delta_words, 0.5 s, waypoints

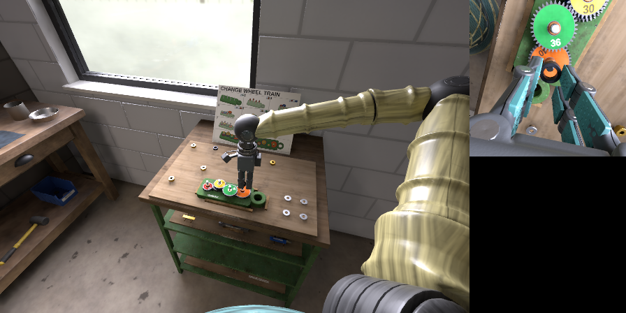R 40 569 537, 0 100 0, 14 0 99, 25. Base. Head -29 40. Camera 675, 0 64 77, 100 0 0

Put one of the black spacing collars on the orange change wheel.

R down 11 tipaway 0 close 25 B500500500 E500500
